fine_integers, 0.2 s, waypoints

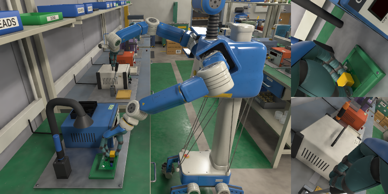R 661 -201 241, 14 0 -99, 0 -100 0, 0, tips 15 41 124, 22 51 126, 4 49 125. L 563 498 62, 4 26 -97, -100 0 -4, 19, tips 15 -29 124, 22 -63 125, 4 -64 125. Base. Camera 396 1168 655, 3 -90 -44, -100 -2 -2
66108,-20072,24068,-31330,57,-2219,0,1491,4101,12426,2152,5091,12582,387,4943,12509,56342,49797,6239,-20745,20574,2255,1922,1490,-2916,12434,2152,-6306,12489,420,-6371,12531,0,0,0

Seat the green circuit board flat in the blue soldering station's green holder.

66112,-20272,24068,-31298,-18,-2454,0,1584,4473,12338,2112,4798,12483,391,4897,12492,56346,49597,6239,-20744,20567,2253,456,1591,-4159,12081,2119,-5648,12289,428,-5993,12380,26,94,-3
